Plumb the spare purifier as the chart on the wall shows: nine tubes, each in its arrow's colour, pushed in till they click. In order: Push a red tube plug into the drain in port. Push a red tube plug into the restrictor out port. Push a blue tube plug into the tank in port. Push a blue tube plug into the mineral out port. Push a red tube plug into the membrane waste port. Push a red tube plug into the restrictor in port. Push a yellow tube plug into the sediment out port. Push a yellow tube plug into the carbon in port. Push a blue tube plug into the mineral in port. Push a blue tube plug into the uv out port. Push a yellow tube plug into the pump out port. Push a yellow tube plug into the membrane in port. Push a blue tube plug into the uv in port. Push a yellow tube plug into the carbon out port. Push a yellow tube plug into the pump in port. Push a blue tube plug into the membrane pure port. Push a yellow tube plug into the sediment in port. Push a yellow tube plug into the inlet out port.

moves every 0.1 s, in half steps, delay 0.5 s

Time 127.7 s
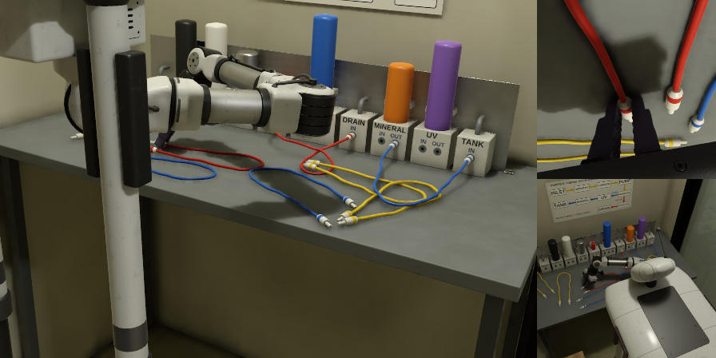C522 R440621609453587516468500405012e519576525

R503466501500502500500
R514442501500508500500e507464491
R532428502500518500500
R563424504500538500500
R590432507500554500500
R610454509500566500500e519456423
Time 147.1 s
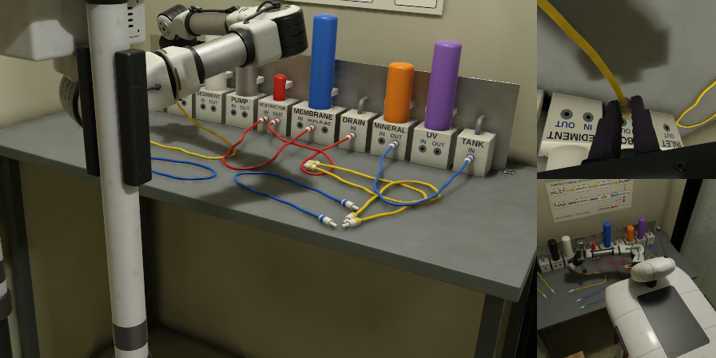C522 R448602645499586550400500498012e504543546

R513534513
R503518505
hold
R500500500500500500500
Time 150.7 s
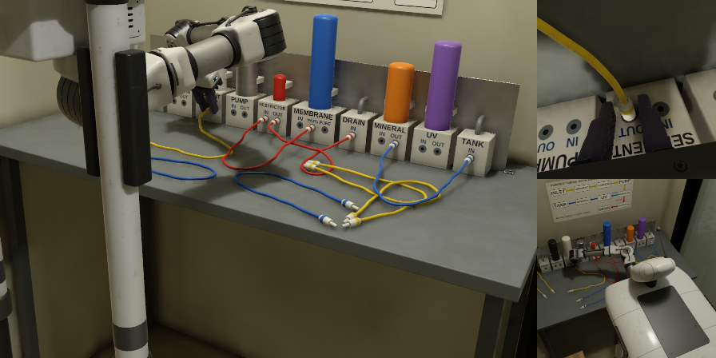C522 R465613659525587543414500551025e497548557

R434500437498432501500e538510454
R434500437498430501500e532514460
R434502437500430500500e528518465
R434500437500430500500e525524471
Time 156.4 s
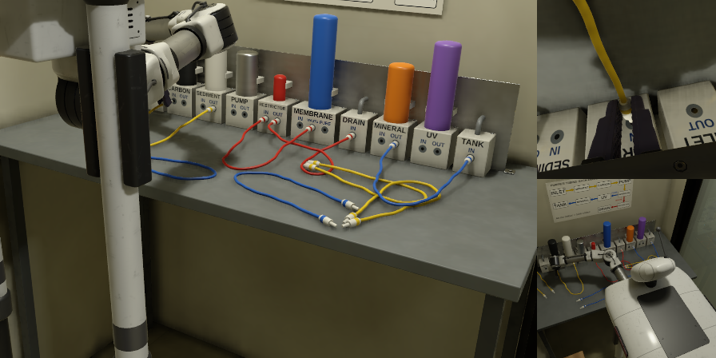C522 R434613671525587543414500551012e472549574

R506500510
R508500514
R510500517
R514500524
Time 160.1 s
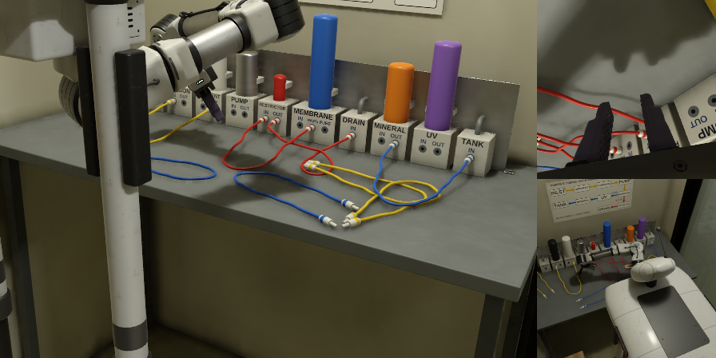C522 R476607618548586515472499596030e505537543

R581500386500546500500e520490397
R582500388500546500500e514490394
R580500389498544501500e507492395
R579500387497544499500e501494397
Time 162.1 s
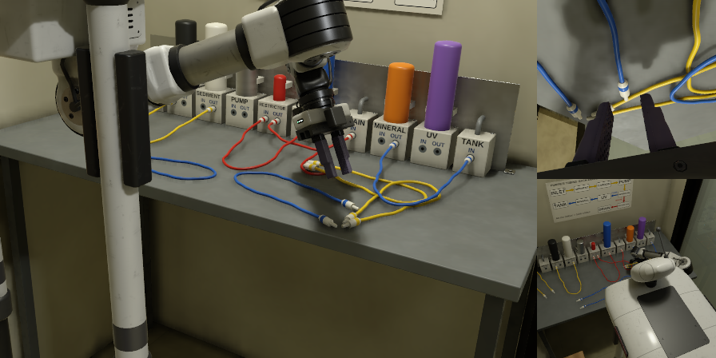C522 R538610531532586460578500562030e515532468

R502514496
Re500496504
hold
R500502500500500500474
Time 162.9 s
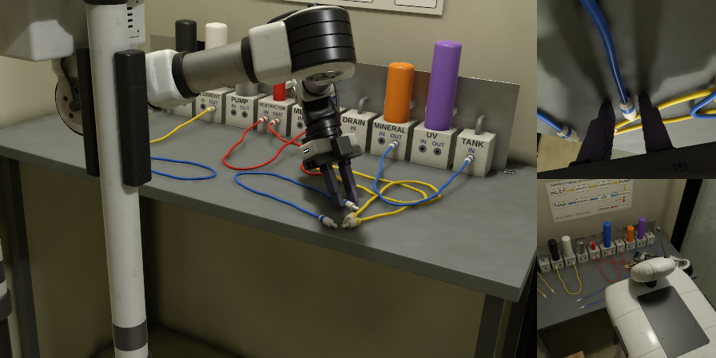C522 R541621525531584456582500558026e517537468

hold
hold
hold
R500488500
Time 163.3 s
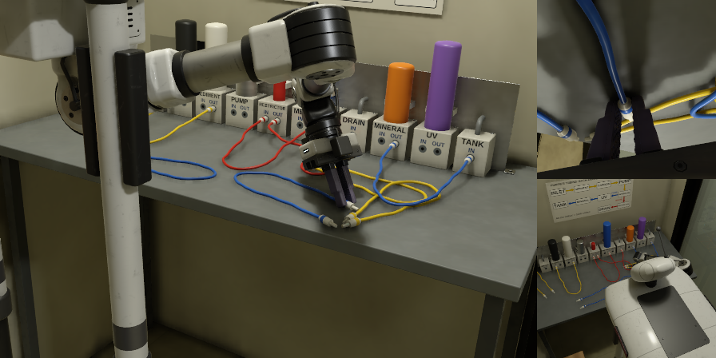C522 R541621525531584456582500558012e517537468

R501470502
R502444508500494500500
R507426519500484500500e488478491
R515428540500466500500e495494496
R523442561500448500500
R526466575500436500500
R526486582501430502500e513532506
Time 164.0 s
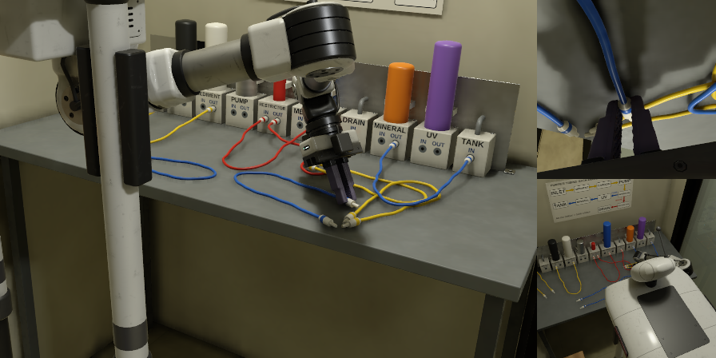C522 R541617525531584456582500558012e516534467

R527498584501428502500e517546501
R530500585501428502500e512532500
R530498585501426502500e507516503
R527500584501426502500e507518503
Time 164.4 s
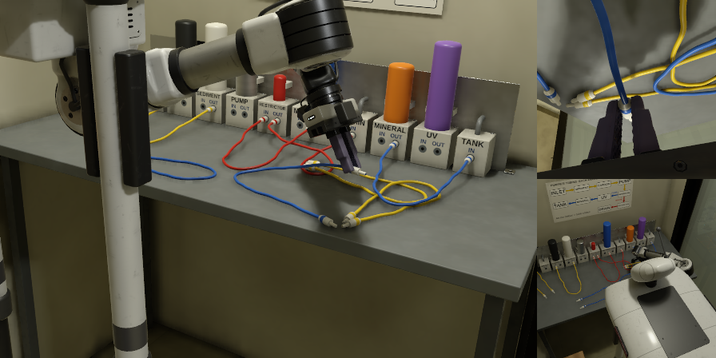C522 R545604535542584467562500579012e515533467

R527502584501426502500e508522505
R527502584501428502500e510528508
R530502585501428502500e511530514
R530502585499426503500e513532522
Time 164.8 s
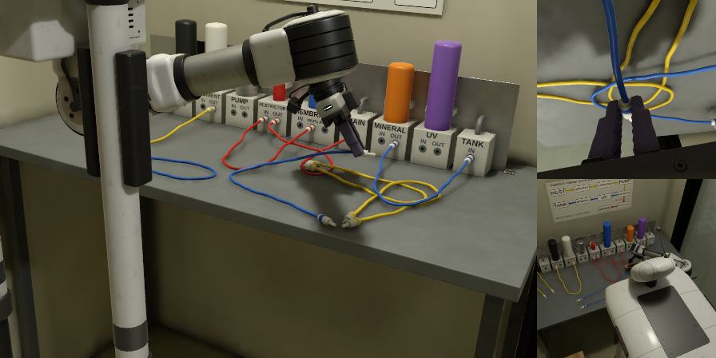C522 R550603552552585492515501599012e518540468

R527506584498426501500e515536528
R526512582500430500500e516542539
R525530573501444502500e516548542
R523544558501458502500e514550543
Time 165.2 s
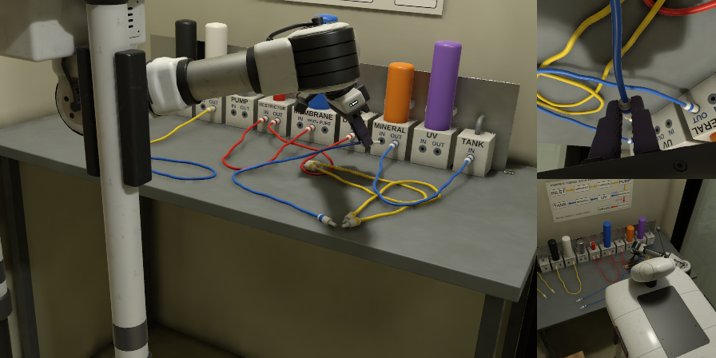C522 R556603570548586518463500593012e520545470

R515544537500476500500e509538530
R509532518e504518519
R503516505e501508506
hold
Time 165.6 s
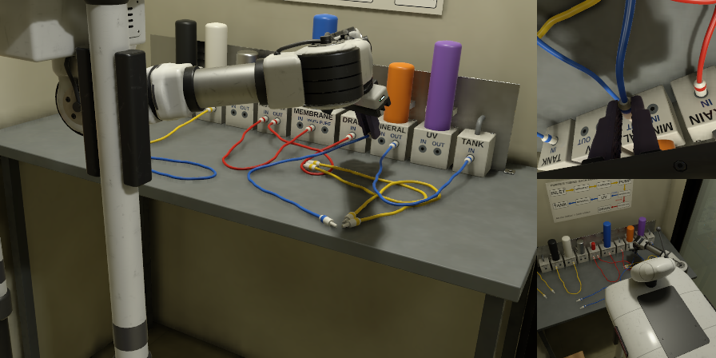C522 R562605587532587538423500563012e524553478

hold
hold
R501500502503498498500
R501502506509498495500
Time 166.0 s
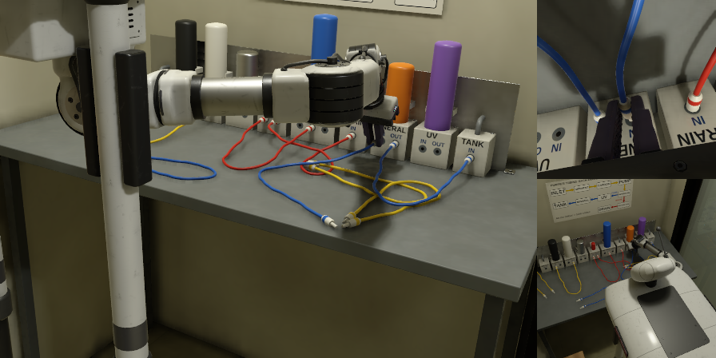C522 R565613594526587543414500551012e525559483

R504502507
R505500509
R506500510498500501500
R507500512
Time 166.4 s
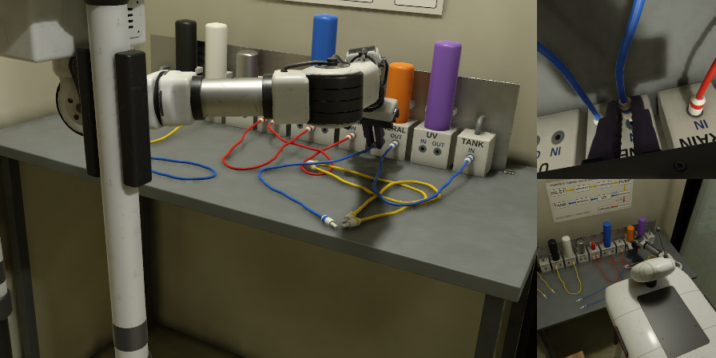C522 R565613594526586544414500551012e525559482

R507500512
R508502514
R512500521
R516500527
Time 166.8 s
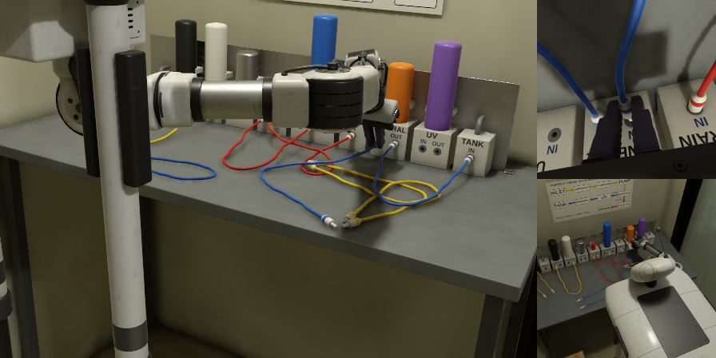C522 R566613596527585546414500551012e525560483

R517502529
R518502531
Re500500516
R514500524
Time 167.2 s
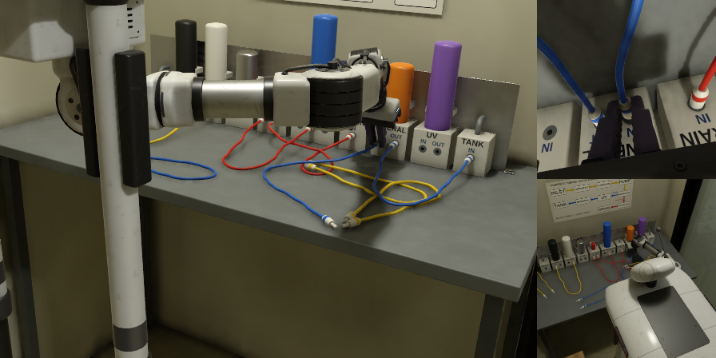C522 R568613598527585545414500551012e525561486

R506500510
R499500498
R497500495
hold
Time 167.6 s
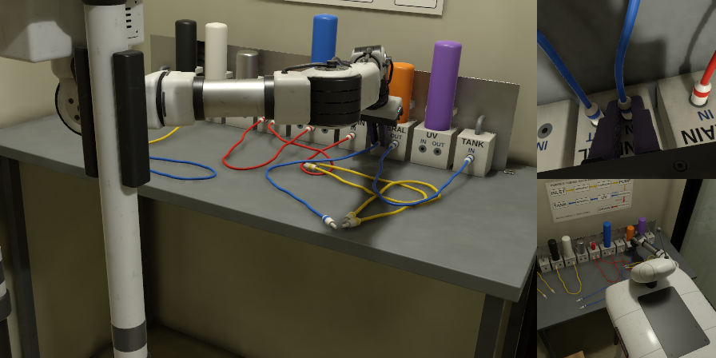C522 R568613600525587543414500551012e525561489

hold
R496500498502500499513
hold
hold
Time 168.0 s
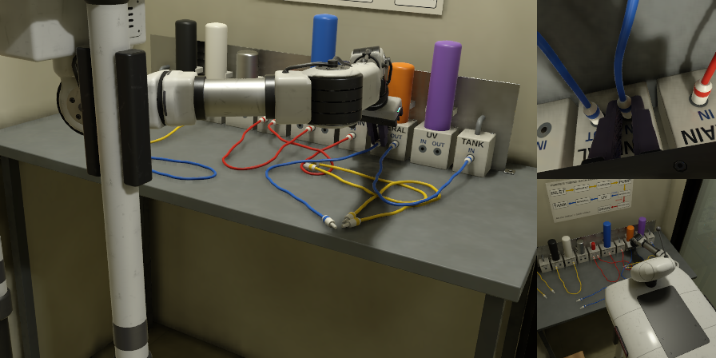C522 R568613600527585545414500551012e525561487

hold
R499496498500502500500
R496486489500506500500
R487476475500512500500e497476479
R476472449500528500500e491458458
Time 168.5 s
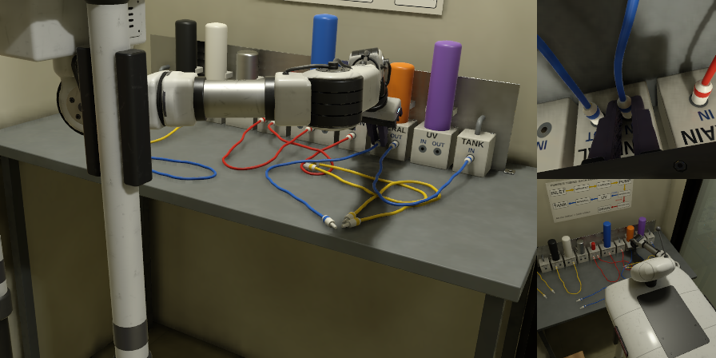C522 R568613600528585546414500551020e525561486

R466476427498544501505e487452447
R457484412498558501500e485458444
R453494402498566501500e484460449
R451498399501570502500e482462455
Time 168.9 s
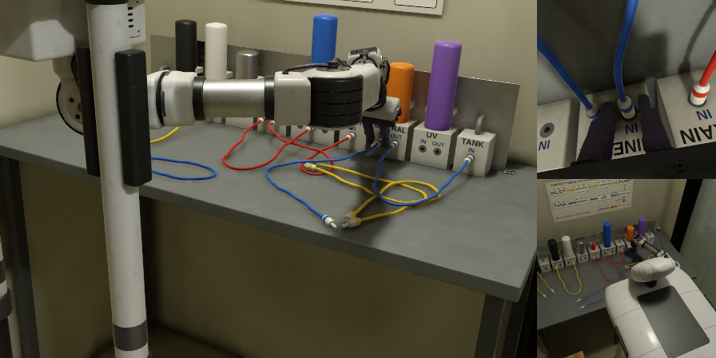C522 R567611598529585545416500554025e525559484

R453500398501570502500e483468464
R453500398499570503500e485474472
R450500397498570501500e487478475
R450500397498570501500e488482477
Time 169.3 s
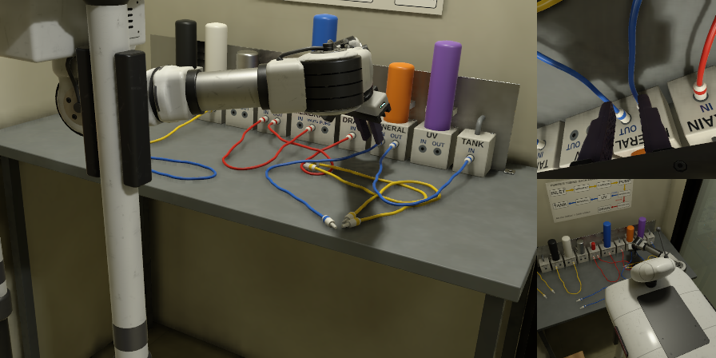C522 R559607582542585533438500578025e522549473

R450500397499572503500e488482479
R453500398499572503500e487486475
R453500398499570503500e485490472
R452500396499570503500e484494465
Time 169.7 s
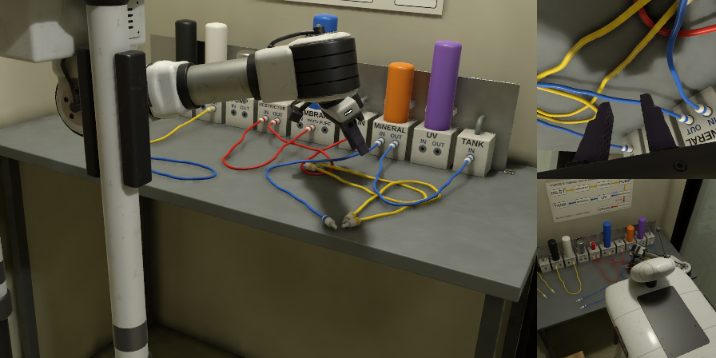C522 R551607564551585513477499597030e519545467

R451500399499570503500e482496462
R453502407499566503500e481500460
R461504419499556503500e480502458
R474506441500540500500
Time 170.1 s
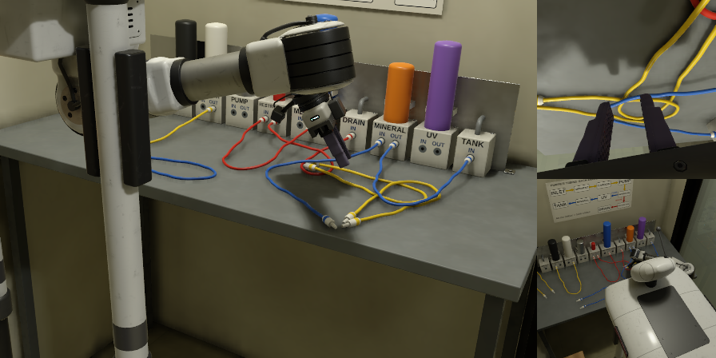C522 R540607543550586487527499596030e516541462

R486510464500524500500
R494508485
hold
hold
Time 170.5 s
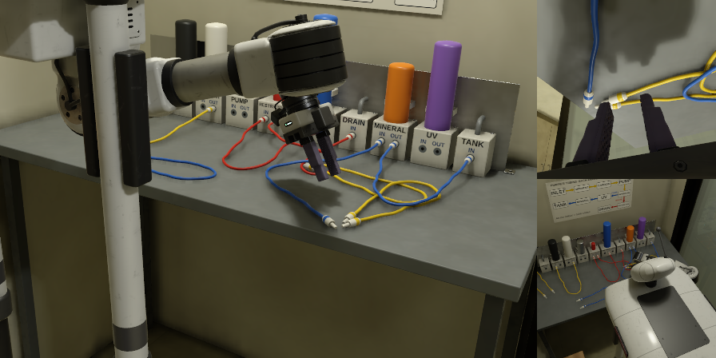C522 R530607522537586466569500573030e512540453

R508510486500518500496e494476501
R514520473500534500500e492472502
R513528471498534501500e497490499
R508532479501524502500e502510499
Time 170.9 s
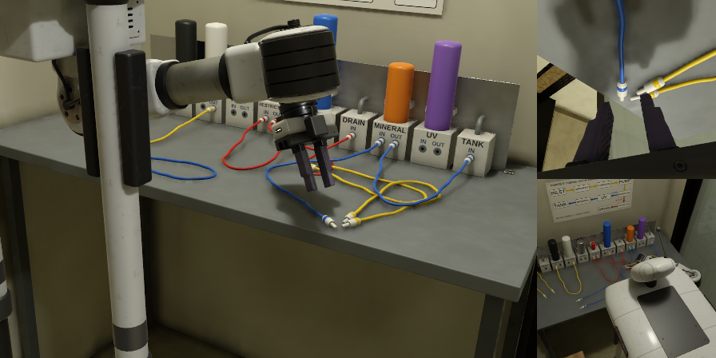C522 R527609513529586459582500557030e510541448

R506538483e502522492
R505540485500504500500e503522489
R504536488
R503526493500500500474
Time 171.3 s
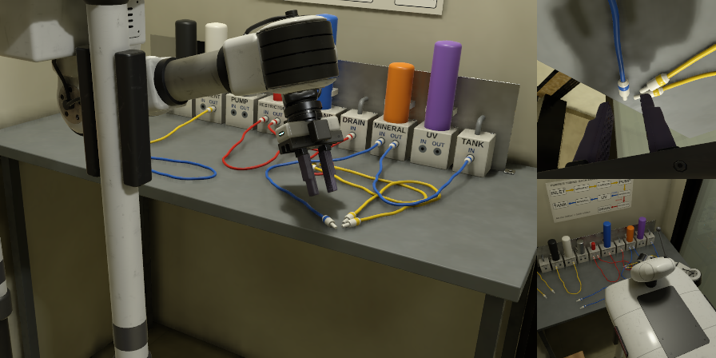C522 R528611510523586455590500544030e509538449

R501514497
hold
R500506500
hold
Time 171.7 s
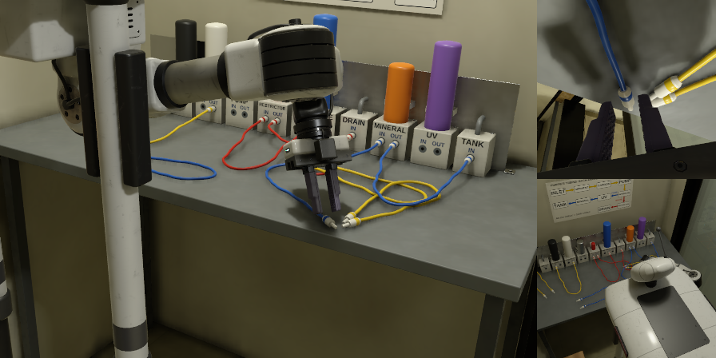C522 R530619506518587453593500537026e510542448

hold
R500492500
R500474500500498500500
R506446506500492500500
R515428517500484500500
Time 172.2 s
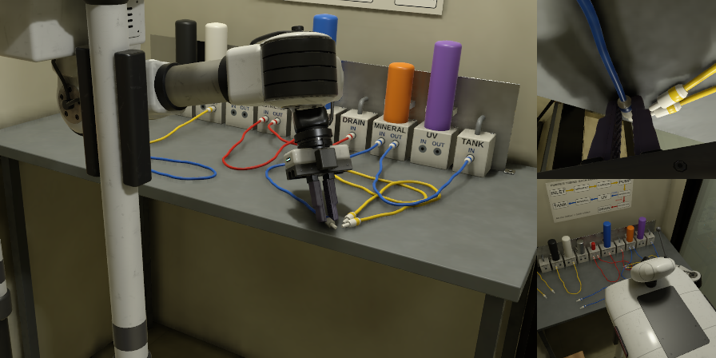C522 R530621506519586453593500537012e510543447

R533432536500468500500e495462515
R549448555500452500500e504470526
R562472568500438500500e511488531
R568490576500432500500e515504526
R571500579500428500500e516512523
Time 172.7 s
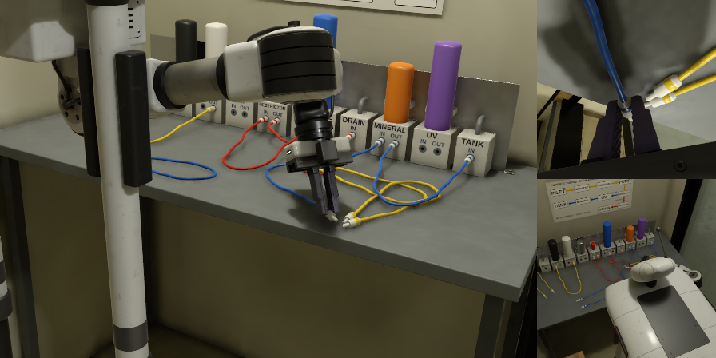C522 R531614507520587454591500541012e508539447

R569500580500428500500e514516512
R569502580502428499500e512518509
R572502581502426499500e512522509
R572502581502426499500e512526509
